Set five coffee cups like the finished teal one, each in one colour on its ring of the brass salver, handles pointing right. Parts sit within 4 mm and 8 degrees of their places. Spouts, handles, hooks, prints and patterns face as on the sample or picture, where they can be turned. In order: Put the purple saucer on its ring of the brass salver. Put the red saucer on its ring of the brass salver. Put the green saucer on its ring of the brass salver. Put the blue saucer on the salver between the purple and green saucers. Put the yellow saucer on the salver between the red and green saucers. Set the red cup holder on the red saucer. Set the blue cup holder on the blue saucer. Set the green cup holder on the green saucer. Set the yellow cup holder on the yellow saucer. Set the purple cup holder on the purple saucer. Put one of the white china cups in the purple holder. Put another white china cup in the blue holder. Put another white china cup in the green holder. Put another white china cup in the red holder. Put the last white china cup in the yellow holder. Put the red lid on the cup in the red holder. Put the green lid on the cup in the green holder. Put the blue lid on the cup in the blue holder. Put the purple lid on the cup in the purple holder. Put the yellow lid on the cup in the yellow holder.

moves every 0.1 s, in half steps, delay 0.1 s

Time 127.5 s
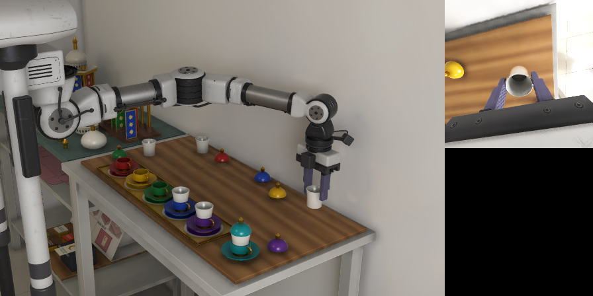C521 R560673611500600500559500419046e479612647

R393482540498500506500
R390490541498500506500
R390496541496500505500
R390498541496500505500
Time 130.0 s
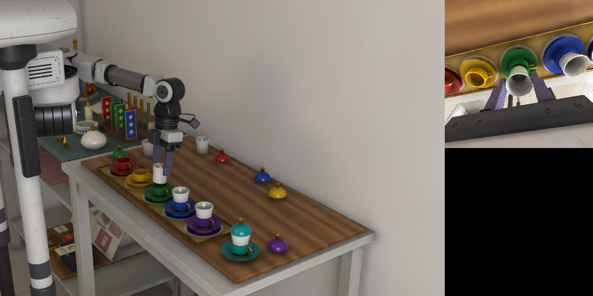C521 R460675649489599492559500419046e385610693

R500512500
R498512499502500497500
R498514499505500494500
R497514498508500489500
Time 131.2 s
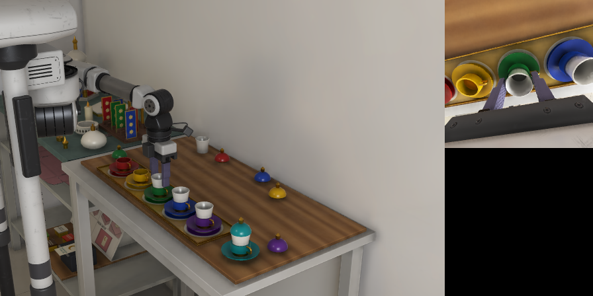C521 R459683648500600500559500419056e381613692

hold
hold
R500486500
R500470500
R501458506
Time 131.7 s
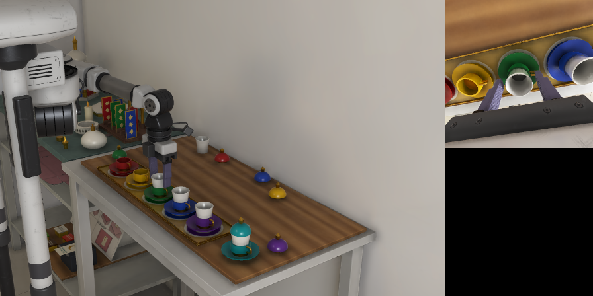C521 R459681648500600500559500419061e381612692

R505454516
R513460542500498500500
R520472570500496500500
R528480590500496500500
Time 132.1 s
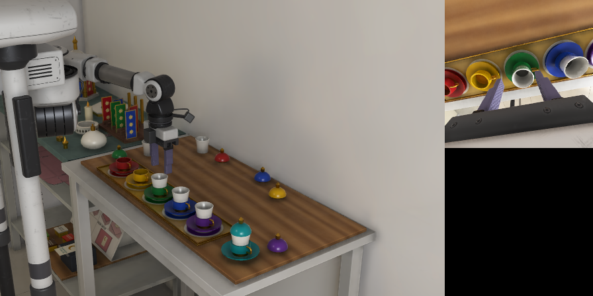C521 R461672652500600500559500419061e379608691

R531488600500494500500
R531492603500494500500
R531496603500494500500
R533498604503494500500
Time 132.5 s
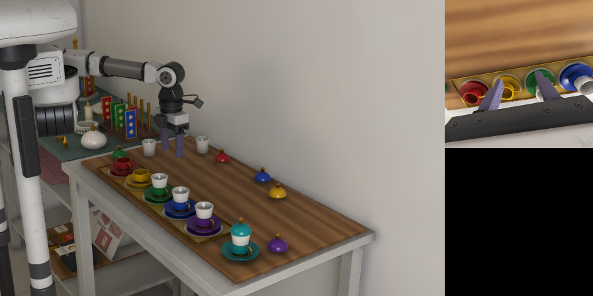C521 R467669673500600499562499422061e378607691

R533500604503494500500
R533502604502494501500
R533502604500492500500
R534504602501492498500
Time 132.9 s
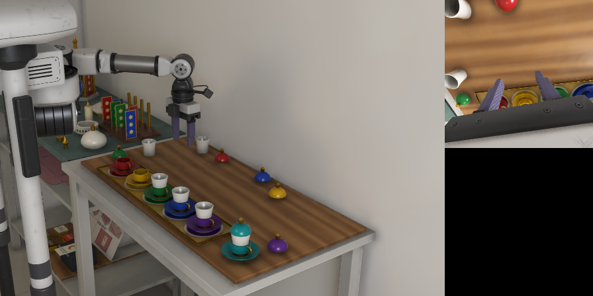C521 R474669696499600499566500425061e383608692

R534510602503494500500
R531516603503494500500
R531522600501494498500
R529530591501496498500
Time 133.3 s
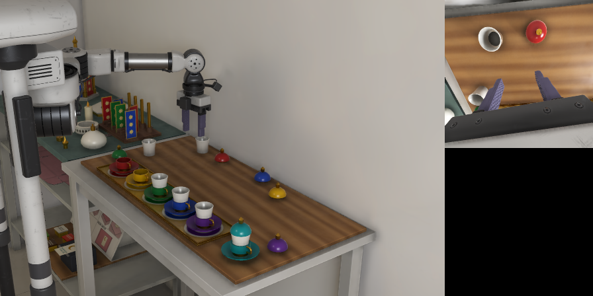C521 R481671718500600499570500428061e393610694

R526534579503496500500
R520532557
R514524535
R507512518
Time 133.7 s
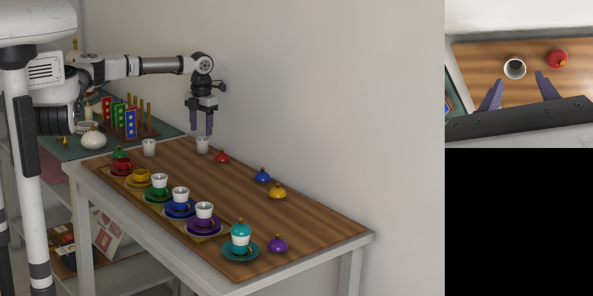C521 R486677735500600499572500430061e405614694

hold
hold
hold
R501516498
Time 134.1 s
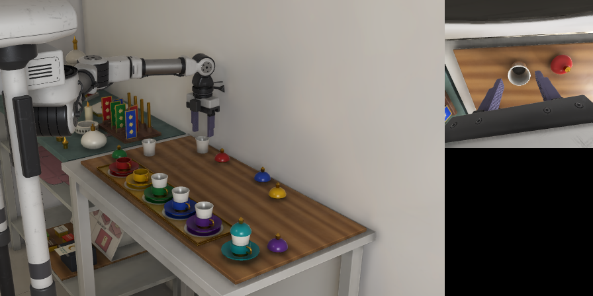C521 R487678737500600500572500430061e407615694

R500530497
R500538497
R500534500
R500524500
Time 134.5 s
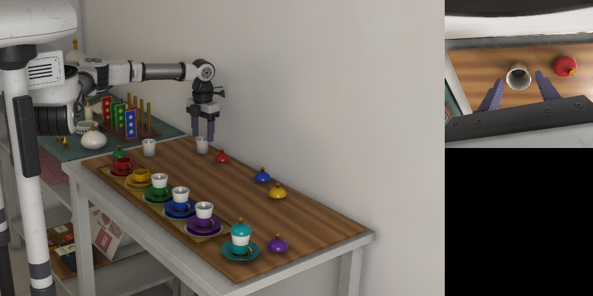C521 R487684737500600500572500430061e407618694

R500514500
R500506500
hold
R500500500500500500479
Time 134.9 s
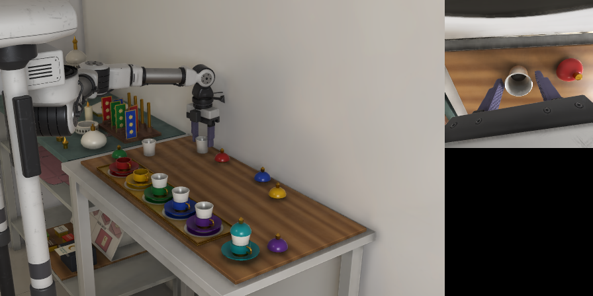C521 R487687737500600500572500430061e407620694

hold
hold
hold
hold
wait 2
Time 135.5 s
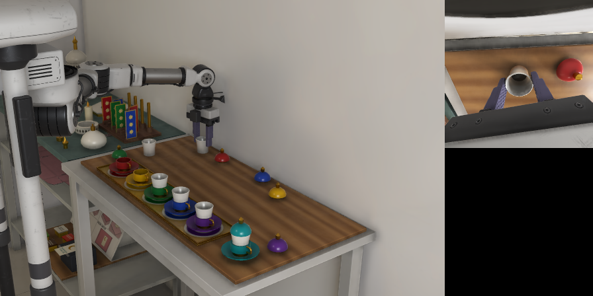C521 R487687737500600500572500430046e407620694

R500500500500500500493
hold
R500500500500500500504
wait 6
R500486500
R497468498
R486448489
R471438479
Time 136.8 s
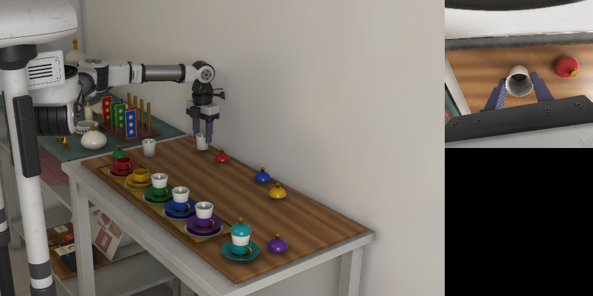C521 R486683736500600500572500430046e406618694

R452440464496500502500
R431452452495500504500
R420466443494500505500e416484493
R415478440494500505500
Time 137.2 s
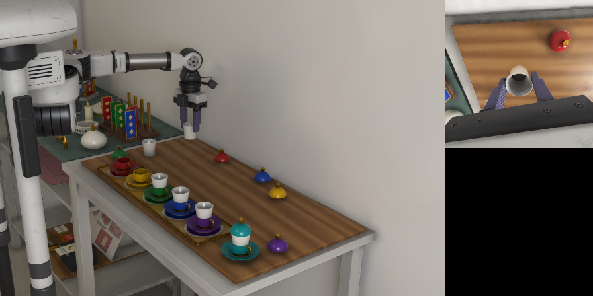C521 R474671728499600499572500430046e394611694

R415490437494500505500
R413496436494500505500
R413500436494500505500
R412502437494500505500
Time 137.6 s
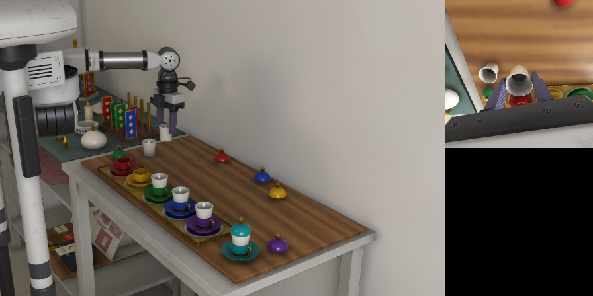C521 R456669715495600495572500430046e374609690

R413506436494500505500
R415508437494500505500
R423512443
R432516450495500504500
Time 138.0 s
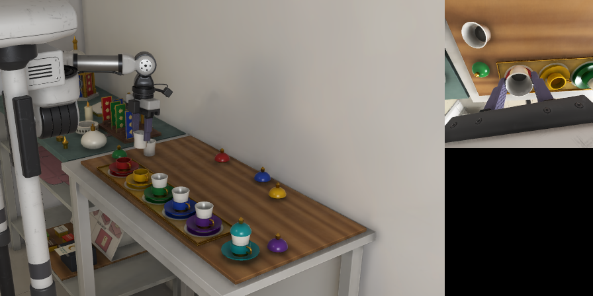C521 R437670701492599492572500430046e357608683

R449518462
R467518478
R486514489
R495508496
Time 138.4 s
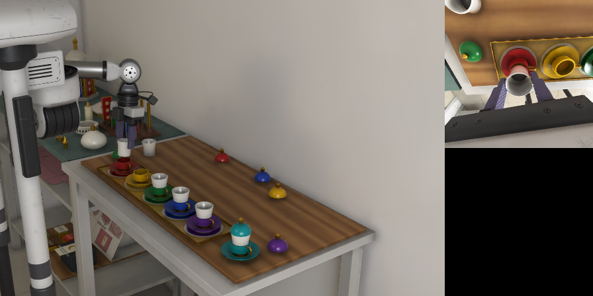C521 R427674694491599490572500430046e346609676

hold
hold
hold
R500506500
R503512500
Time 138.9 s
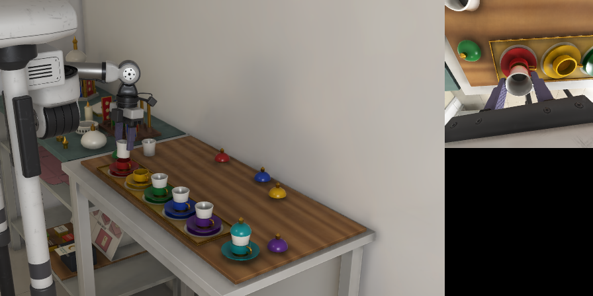C521 R427675694491599490572500430046e345610676

R503514500
R500514500
R498512499504500498500
R498512499506500495500
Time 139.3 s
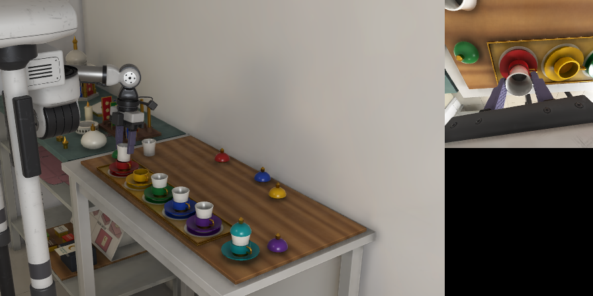C521 R427678694491599490572500430046e346611676

R498514499509500492500
R497516498511500488500
R498516496510500490500
R500512497508500493500
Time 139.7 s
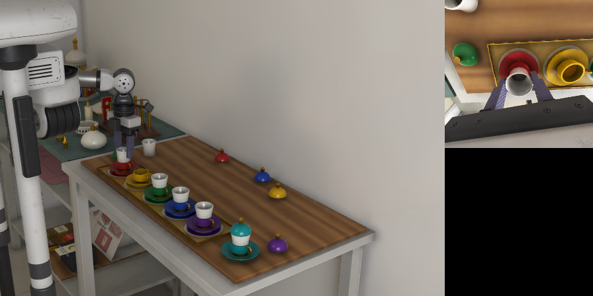C521 R427681694498600497572500430046e342613673

R498508499
R500506500501500498515
R500504500
hold
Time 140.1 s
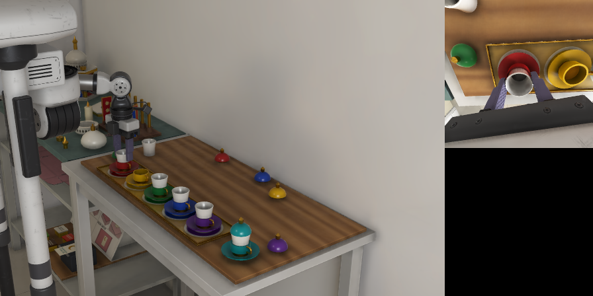C521 R427683693500600500572500430046e339615671

hold
hold
hold
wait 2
R500486500
